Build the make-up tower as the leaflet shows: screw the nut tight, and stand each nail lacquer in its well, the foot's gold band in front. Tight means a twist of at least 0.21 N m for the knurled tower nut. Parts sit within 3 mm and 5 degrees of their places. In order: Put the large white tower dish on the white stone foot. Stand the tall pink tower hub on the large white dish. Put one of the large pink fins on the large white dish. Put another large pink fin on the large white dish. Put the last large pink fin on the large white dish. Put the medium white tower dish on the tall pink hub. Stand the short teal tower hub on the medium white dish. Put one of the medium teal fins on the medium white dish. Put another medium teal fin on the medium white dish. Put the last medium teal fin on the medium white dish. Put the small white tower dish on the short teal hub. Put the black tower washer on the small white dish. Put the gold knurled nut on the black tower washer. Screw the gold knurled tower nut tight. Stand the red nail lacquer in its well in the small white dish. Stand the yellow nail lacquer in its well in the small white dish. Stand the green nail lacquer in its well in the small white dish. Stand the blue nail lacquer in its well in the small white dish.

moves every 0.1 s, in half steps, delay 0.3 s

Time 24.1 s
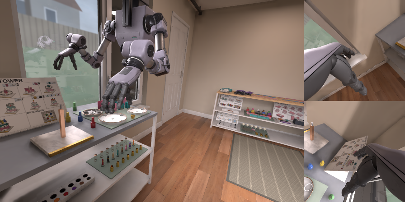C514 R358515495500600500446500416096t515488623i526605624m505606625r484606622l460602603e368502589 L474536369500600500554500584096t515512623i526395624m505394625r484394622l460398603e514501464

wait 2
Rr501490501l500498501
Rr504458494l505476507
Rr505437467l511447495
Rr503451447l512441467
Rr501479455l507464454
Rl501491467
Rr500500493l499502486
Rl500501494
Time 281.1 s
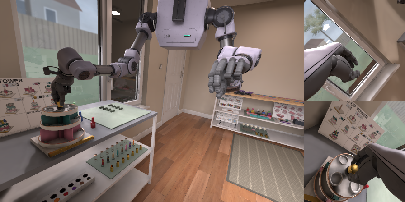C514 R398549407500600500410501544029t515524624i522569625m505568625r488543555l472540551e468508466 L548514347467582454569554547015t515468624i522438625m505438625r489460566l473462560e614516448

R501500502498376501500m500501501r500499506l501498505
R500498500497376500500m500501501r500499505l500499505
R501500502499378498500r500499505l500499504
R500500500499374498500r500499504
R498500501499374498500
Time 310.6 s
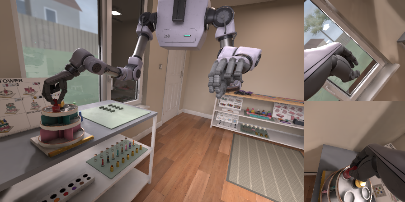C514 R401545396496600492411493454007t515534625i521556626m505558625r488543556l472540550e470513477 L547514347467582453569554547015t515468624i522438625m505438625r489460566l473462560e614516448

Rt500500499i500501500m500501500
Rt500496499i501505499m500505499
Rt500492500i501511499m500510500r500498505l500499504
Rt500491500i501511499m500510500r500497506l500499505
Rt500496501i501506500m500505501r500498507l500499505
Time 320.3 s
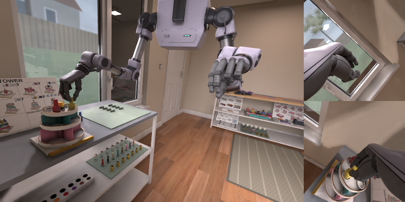C514 R410544410498600491446491416006t515535624i521556626m505556625r488543556l472540551e466516502 L547514347467582453569554547015t515468624i522438625m505438625r489460566l473462560e614516448

Rt500499500i500501500m500501500
hold
Rm500501500
Rt500500499i500501500m500501500
Rt500498500i500503500m500503500
Rt500494500i501509500m500507500r500499503l500499502
Rt500491500i501510499m500510500r500499505l500499504
Rt500494500m500507500r500499505l500499504
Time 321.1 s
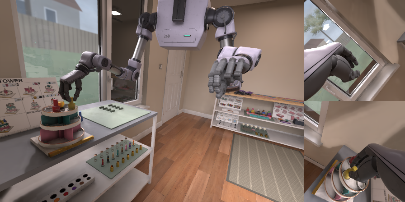C514 R410545410498600491446492416012t515532624i521559626m505559625r488543556l472540551e466516502 L547514347467582453569554547015t515468624i522438625m505438625r489460566l473462560e614516448

Rt500498500r500499506l500499505
Ri500501500r500499505l500499504
Rr500499504l500499504
hold
hold
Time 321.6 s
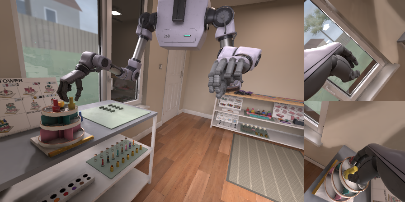C514 R410545410498600491446492416029t515525624i522569625m505568625r489541564l473538557e466516502 L547514347467582453569554547015t515468624i522438625m505438625r489460566l473462560e614516448

R500476500i500499500
R498454504
R485448523500506500500
R472462550500514500500
R463492574500522500500
R458520588503524500500
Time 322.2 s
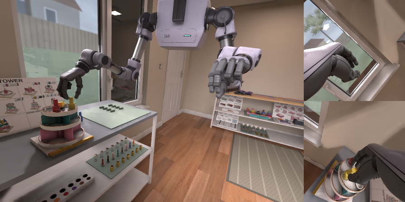C514 R410539410498600491445491417028t515525624i522568625m505568625r489540566l473538560e463516503 L547514347467582453569554547015t515468624i522438625m505438625r489460566l473462560e614516448

R452536594503526500500
R451536593500526500500
R451536593500528500500
R451536593500526500500
R451538593503526500500
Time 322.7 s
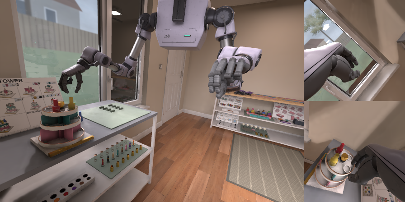C514 R399540431496600493430492429028t515525624i522568625m505568625r489540566l473538560e452508527 L547514347467582454569554547015t515468624i522438625m505438625r489460566l473462560e614516448

R453536591503526500500
R453536591500528500500
R451536593500526500500
R453536591501526502500
R451536593501526502500
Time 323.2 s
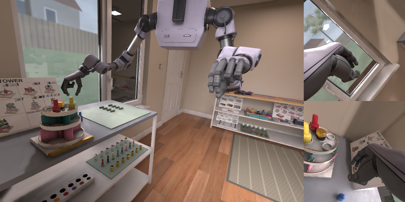C514 R387550455495600494415493448028t515525624i522568625m505568625r489540566l473538560e442492547 L548514347467582454569554547015t515468624i522438625m505438625r489460566l473462560e614516448

R453536591500526500500
R453536591502526499500
R453536591502528499500
R451536593501528502500
R451534593501526502500
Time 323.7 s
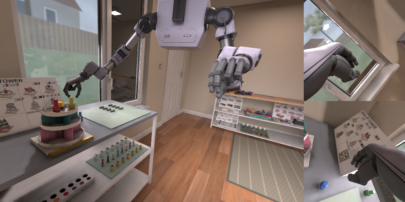C514 R374559478494600496405493468028t515525624i522568625m505568625r489540566l473538560e437480555 L547514347467582454569554547015t515468624i522438625m505438625r489460566l473462560e614516448

R454536593503526500500
R455534587503526500500
R457534583501524502500
R465526568501520502500
R474518549500514500500
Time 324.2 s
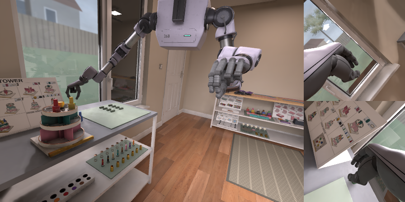C514 R362568502493600499401493492028t515525624i522568625m505568625r489540566l473538560e437478556 L547514347467582454569554547015t515468624i522438625m505438625r489460566l473462560e614516448

R486510525500508500500
hold
hold
hold
R500514500
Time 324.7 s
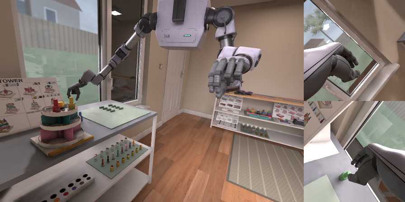C514 R355573515493600500400493505028t515525624i522568625m505568625r489540566l473538560e438481554 L547514347467582453569554547015t515468624i522438625m505438625r489460566l473462560e614516448

R501528502
R503536500
R502532499
R500530500501500502500
R500528500
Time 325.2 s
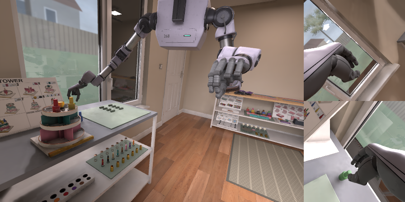C514 R355577515493600500400493505028t515525624i522568625m505568625r489540566l473538560e440486552 L548514347467582453569554547015t515468624i522438625m505438625r489460566l473462560e614516448

R500518500
hold
hold
Rt500501500i500499500m500499500
Rt500504500i500496500m500496500
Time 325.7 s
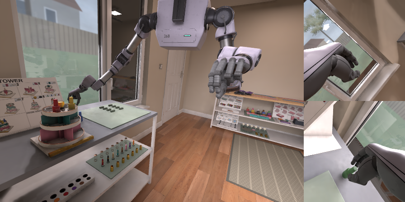C514 R355583515493600500400493505028t515525624i522568625m505568625r489540566l473538560e443492547 L548514347467582453569554547015t515468624i522438625m505438625r489460566l473462560e614516448

Rm500496500
Rt500504500i500496500m500496500
Rt500504500i500496500m500496500
Ri500496500m500496500
Rt500503500i500496500m500496500
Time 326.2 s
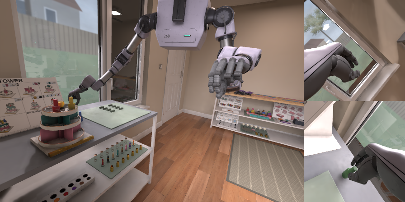C514 R355583515492600500400492505020t515529624i522564625m505564625r489540566l473538560e443492547 L547514347467582453569554547015t515468624i522438625m505438625r489460566l473462560e614516448

Rt500503500i500496500m500496500
Rt500504500i500496500m500495500
Rt500499500i500495500m500495500
Rt501505499i500498499m500498499
Rt502518494i499493497m500494496r500500498l500500498
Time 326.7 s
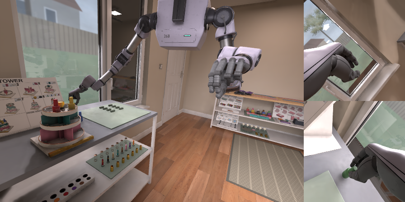C514 R355583515492600500400492505011t515533624i521558625m505559625r489540566l473538560e443492547 L547514347467582453569554547015t515468624i522438625m505438625r489460566l473462560e614516448

R500498500t503529488i499489495m500490494r500500497
R500482500t503530487i499486494m500487493r500500497l500500497
R500464500i499485494m500486493r500500497
R498458501r500500497l500500498
R500460500r500500497l500500498
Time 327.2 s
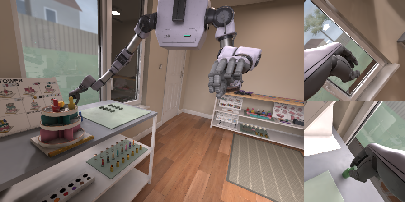C514 R355582515492600500400492505007t515536624i521557625m505557625r489540563l473538557e442491548 L548514347467582453569554547015t515468624i522438625m505438625r489460566l473462560e614516448

R500476500r500501497l500500498
hold
Rr500501498l500501498
hold
R500496500r500501498l500501498
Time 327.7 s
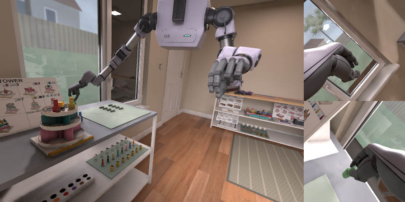C514 R355574515492600500400492505006t515536624i521557625m505557625r488541558l473538554e439483554 L547514347467582454569554547015t515468624i522438625m505438625r489460566l473462560e614516448

R500476497500498500500
R503454488500496500500
R511446457500486500500r500501499l500501499
R523452424499474498500
R531458403499466498500
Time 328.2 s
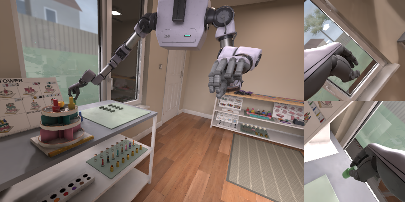C514 R355570514492600500400492503006t515536624i521557625m505557625r488542556l472539552e436477556 L548514347467582454569554547015t515468624i522438625m505438625r489460566l473462560e614516448

R531458400499464498500
R531458400499464498500
R531458400499464498500
R530460402499466498500
R530458399499466498500
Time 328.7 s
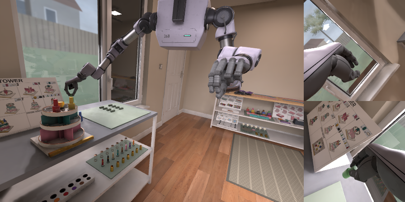C514 R363558492493600498403493476006t515536624i521557625m505557625r488543555l472540551e429467556 L547514347467582453569554547015t515468624i522438625m505438625r489460566l473462560e614516448

R530458399499464498500
R532458398499464498500
R530460402500466500500
R530458399498464501500
R532456398497464500500
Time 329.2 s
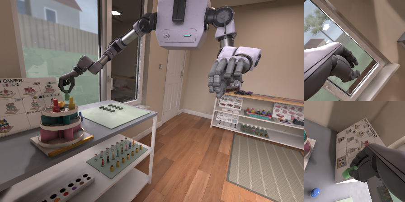C514 R370548466495600496415494447006t515536624i521557625m505557625r488543555l472540551e428472550 L547514347467582453569554547015t515468624i522438625m505438625r489460566l473462560e614516448

R531458400499464498500
R530462399500466500500
R529470397500470500500
R528482393500476500500
R527496394500484500500
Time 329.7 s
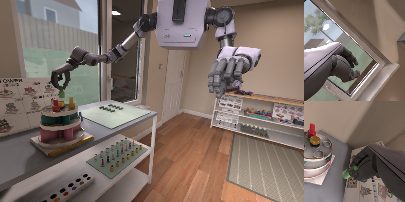C514 R378537440497600494435493424006t515536624i521557625m505557625r488543555l472540551e431489536 L547514347467582453569554548015t515468624i522438625m505438625r489460566l473462560e613516448

R527510394
R525518398500496500500
R518520420
R513514443
R507508473
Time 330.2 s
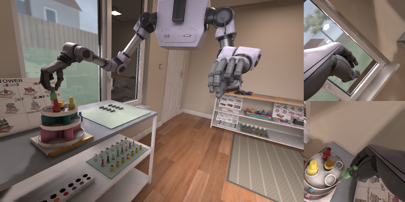C514 R385537413499600493446494416006t515536624i521557625m505557625r488543555l472540551e443506503 L548514347468582453569554548015t515468624i522438625m505438625r489460566l473462560e613516448

hold
hold
hold
hold
Rt504527488i499484493
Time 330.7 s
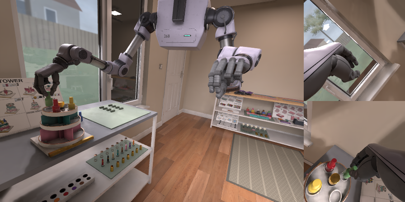C514 R387539405498600493446494416006t515536624i521557625m505557625r488543555l472540551e447508493 L547514347467582453569554547015t515468624i522438625m505438625r489460566l473462560e614516448

R498500501
hold
R498500501
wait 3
R500504500
R500510500497500500500
R500514500
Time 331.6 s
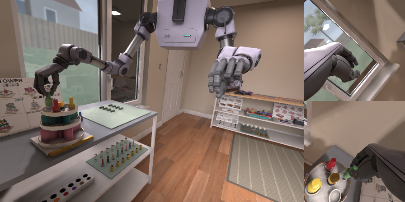C514 R387539405498600493446493416006t515536624i521557625m505557625r488543555l472540551e447508494 L547514347467582453569554547015t515468624i522438625m505438625r489460566l473462560e614516448

R500512500
R500512500
R500512500
R500516500
R500516500
